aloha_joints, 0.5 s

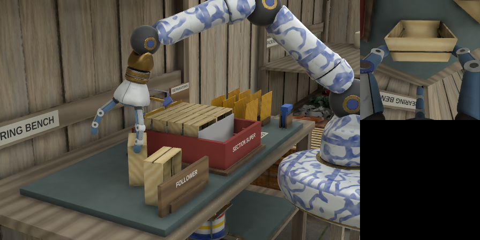R joints -17 40 35 76 -29 58 -40, 542 367 995, 22 14 -97, -11 99 12, 131, tips 0 -73 147, 64 37 147, -64 37 147. Torso joints 506. Base. Camera -204 1318 1373, 50 -82 -27, -86 -51 -1
[-0.291, 0.691, 0.610, 1.319, -0.501, 1.006, -0.705, 0.92, 0.000, -0.073, 0.147, 0.064, 0.037, 0.147, -0.064, 0.037, 0.147, 0.506, 0.000, 0.000, 0.000]

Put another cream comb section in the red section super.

[-0.292, 0.693, 0.609, 1.323, -0.502, 1.000, -0.703, 0.81, 0.000, -0.073, 0.146, 0.063, 0.036, 0.147, -0.045, 0.025, 0.147, 0.507, 0.000, 0.000, 0.000]
